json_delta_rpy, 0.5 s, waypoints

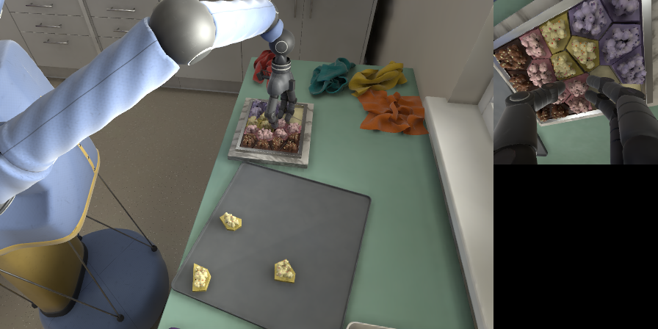R 801 168 60, -1 -12 -99, 64 76 -10, 36, tips 0 -30 177, 15 28 178, -15 28 179. Base. Camera 634 -766 835, 3 69 -73, 100 -8 -3

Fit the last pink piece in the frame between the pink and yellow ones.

{"arm": {"position": {"x": -1.1, "y": -8.6, "z": 23.5}, "rotation": {"roll": 0.2, "pitch": 0.6, "yaw": 3.1}, "grip": 0.31, "thumb": {"thumb_x": 0.0, "thumb_y": -6.6, "thumb_z": 0.0}, "index": {"index_x": 0.0, "index_y": 6.6, "index_z": 0.0}, "middle": {"middle_x": 0.0, "middle_y": 7.2, "middle_z": 0.0}}}
